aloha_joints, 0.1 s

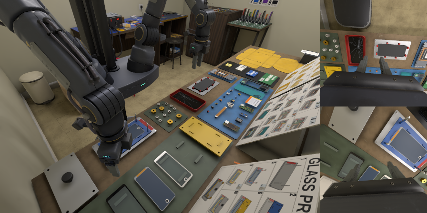R joints 14 37 7 94 -31 51 -29, 492 -286 100, -1 1 -100, -66 75 1, 82. L joints 1 8 -10 120 -24 50 3, 349 301 172, 0 0 -100, 1 100 0, 35. Torso joints 511. Base. Camera 755 -377 533, -54 54 -65, 70 72 1
[0.025, 0.144, -0.177, 2.096, -0.416, 0.876, 0.056, 0.32, 0.240, 0.637, 0.125, 1.648, -0.546, 0.893, -0.505, 0.75, 0.511, 0.000, 0.000, 0.000]

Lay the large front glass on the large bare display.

[0.024, 0.144, -0.177, 2.097, -0.416, 0.877, 0.056, 0.32, 0.226, 0.732, 0.058, 1.446, -0.475, 0.955, -0.304, 0.75, 0.511, 0.000, 0.000, 0.000]
